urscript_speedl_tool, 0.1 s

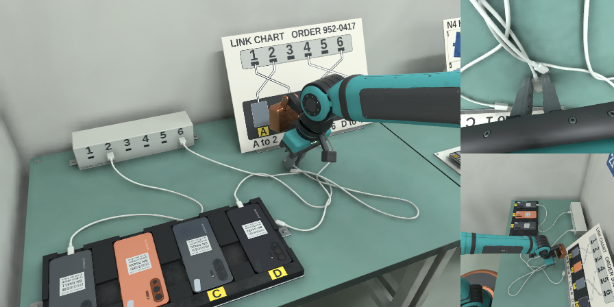R 158 597 724, -18 96 24, -82 -1 -58, 15. Camera 1433, 0 62 79, 100 0 0

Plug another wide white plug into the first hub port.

speedl(in_tool([-0.054, 0.027, -0.135, 0.00, 0.00, 0.00]), a=5)
rq_move(255)
